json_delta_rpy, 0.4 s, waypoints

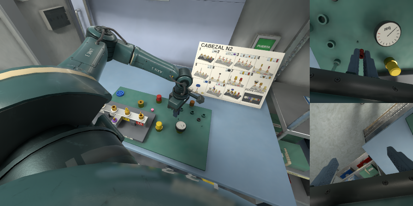R 358 -214 330, 0 0 -100, 0 100 0, 110. L 443 290 65, -1 1 -100, -99 -14 0, 10. Base. Head 47 46. Camera 85 59 563, 47 51 -72, 73 -68 0

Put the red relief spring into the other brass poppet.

{"right": {"position": {"x": -0.5, "y": 0.2, "z": -0.2}}, "left": {"position": {"x": -108.7, "y": 62.2, "z": 74.1}, "rotation": {"roll": -0.1, "pitch": 0.1, "yaw": 0.0}, "grip": 0.07}, "base": {"forward": 0.1, "left": 0.0, "turn_left": 0.0}}
